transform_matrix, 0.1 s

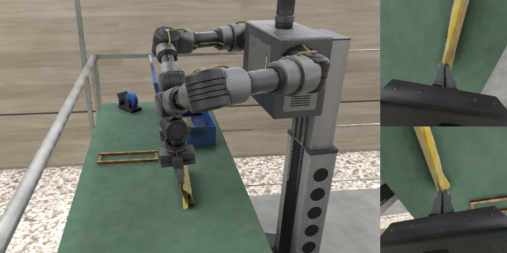R 430 12 97, -11 -6 -99, 99 -12 -10, 2. L 451 198 97, -11 -6 -99, -99 11 10, 2. Base. Camera 615 1271 786, -16 -90 -41, -98 18 0
right matrix: 0.110 0.988 -0.109 0.430 0.991 -0.117 -0.061 0.012 -0.073 -0.101 -0.992 0.097; gripper: 0.002
left matrix: -0.106 -0.989 -0.107 0.451 -0.992 0.113 -0.063 0.198 0.074 0.100 -0.992 0.097; gripper: 0.002
base: 0.000 0.000 0.000

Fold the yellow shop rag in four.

right matrix: 0.108 0.986 -0.124 0.444 0.992 -0.116 -0.054 0.010 -0.067 -0.117 -0.991 0.086; gripper: 0.003
left matrix: -0.104 -0.986 -0.130 0.464 -0.992 0.112 -0.061 0.196 0.075 0.123 -0.990 0.085
